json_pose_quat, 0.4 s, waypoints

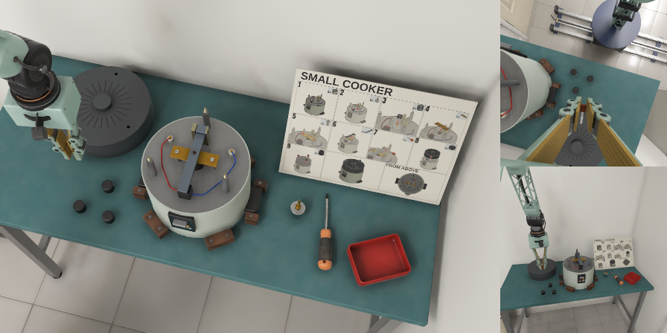R 677 -138 947, 0 -1 -100, -14 99 -1, 14. Base. Camera 168 -679 2141, 43 10 -90, 24 -97 0
{"arm": {"position": [0.677, -0.138, 0.947], "rotation": [0.003, 0.072, -0.997, 0.007], "gripper": 0.014}, "base": [0.000, 0.000, 0.000]}

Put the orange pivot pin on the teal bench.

{"arm": {"position": [0.666, -0.102, 0.828], "rotation": [-0.001, 0.001, -1.000, 0.002], "gripper": 0.000}}
